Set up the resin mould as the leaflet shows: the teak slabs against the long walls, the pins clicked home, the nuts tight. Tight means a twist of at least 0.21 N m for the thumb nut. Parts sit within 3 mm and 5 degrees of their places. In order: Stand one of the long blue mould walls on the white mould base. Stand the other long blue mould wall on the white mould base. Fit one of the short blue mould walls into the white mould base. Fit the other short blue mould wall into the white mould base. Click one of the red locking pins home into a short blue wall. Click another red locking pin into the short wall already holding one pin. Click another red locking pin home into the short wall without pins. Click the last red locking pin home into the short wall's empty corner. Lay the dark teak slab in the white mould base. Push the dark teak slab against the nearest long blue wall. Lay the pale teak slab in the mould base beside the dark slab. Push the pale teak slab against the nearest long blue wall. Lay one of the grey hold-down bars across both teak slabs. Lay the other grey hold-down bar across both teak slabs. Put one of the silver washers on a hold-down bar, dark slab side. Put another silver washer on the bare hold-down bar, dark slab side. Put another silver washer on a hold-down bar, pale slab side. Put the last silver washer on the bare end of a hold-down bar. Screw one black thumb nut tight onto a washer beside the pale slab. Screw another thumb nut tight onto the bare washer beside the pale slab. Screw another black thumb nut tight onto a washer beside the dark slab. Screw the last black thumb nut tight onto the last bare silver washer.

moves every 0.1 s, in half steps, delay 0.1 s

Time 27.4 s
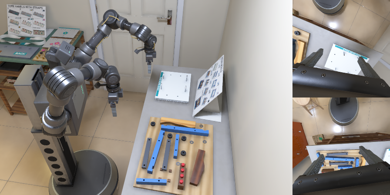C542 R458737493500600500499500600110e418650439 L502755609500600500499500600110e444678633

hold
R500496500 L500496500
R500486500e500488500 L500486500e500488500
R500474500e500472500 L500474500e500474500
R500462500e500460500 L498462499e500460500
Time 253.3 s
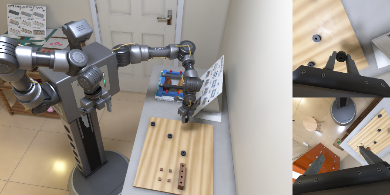C542 R448697438500600500569500572110e382610427 L560793526499600500573501569031e555701582

L522500636501440498500
L520500635501440498500
L520500635500440500500
L522498636500438500500
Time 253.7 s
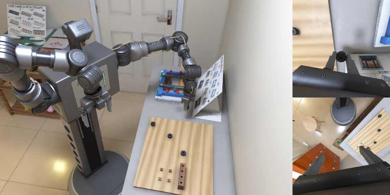C542 R448697437500600500569500572110e382610426 L565793559500600500531500595031e545700607

L521500638500440500500
L521500638502440501500
L522500636502440501500
L520504635501440498500
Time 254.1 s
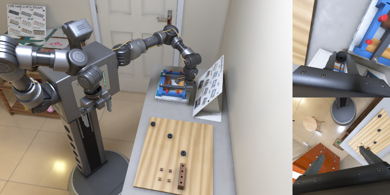C542 R448697438500600500569500572110e382610426 L569793584499600500492500600031e532698624

L519508633501440498500
L518508622501446498500e460500534
L515506604501454498500e472504526
L512502566500470500500
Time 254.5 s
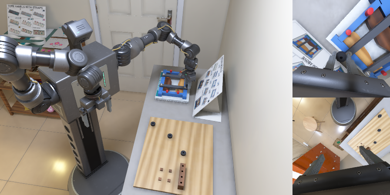C542 R448697438500600500569500572110e382610427 L572794609500600500455500589031e523698632

L505500536500484500500
L504498514501494498500
hold
hold
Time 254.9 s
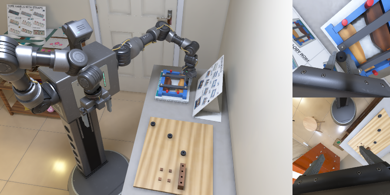C542 R448697437500600500569500572110e382610427 L573794614500600500448500585031e522698633

hold
L493504496
L485508492
L482510490
